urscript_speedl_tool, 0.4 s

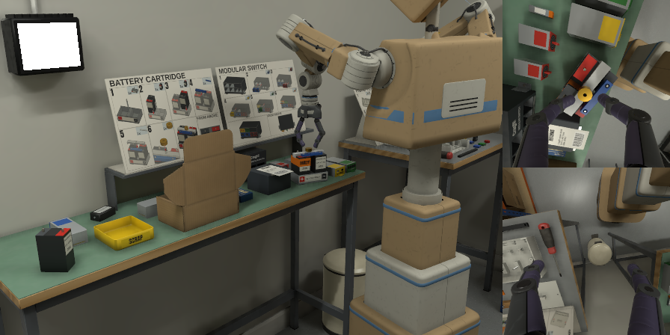R 702 425 2075, 0 100 0, -85 0 -52, 126, tips 0 -74 146, 0 74 147. L 208 456 1849, 0 100 0, 86 0 -50, 35, tips 0 26 146, 0 -25 147. Base. Camera 602, -1 28 96, 100 2 0

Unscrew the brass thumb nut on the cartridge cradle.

speedl(in_tool([0.000, 0.000, 0.000, 0.00, 0.00, 0.00]), a=5) # right
rq_move(0) # right
set_thumb([0.000, 0.000, 0.000]) # right
set_index([0.000, 0.000, 0.000]) # right
speedl(in_tool([-0.003, -0.004, 0.028, 0.00, 0.00, 0.00]), a=5) # left
rq_move(185) # left
set_thumb([0.000, 0.000, 0.000]) # left
set_index([0.000, 0.000, 0.000]) # left
set_base([0.000, 0.000, 0.000])
